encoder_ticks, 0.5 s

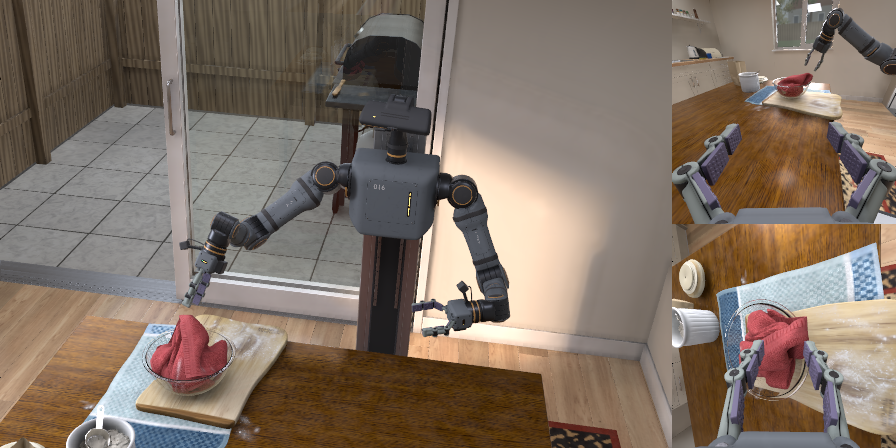R joints 32 47 95 28 -101 -84, 571 -509 211, 39 -32 -87, -89 10 -43, 53. L joints 13 25 99 102 -72 115, 542 118 216, 30 -95 -10, -95 -31 0, 106. Torso joints 634. Camera 2259 110 1376, -88 -12 -46, -15 99 4
2407,2578,3124,2370,898,1090,53,2199,2336,3177,3213,1229,3356,106,634

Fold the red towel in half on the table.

2476,2545,3113,2334,869,1030,53,2200,2336,3177,3213,1229,3356,106,634
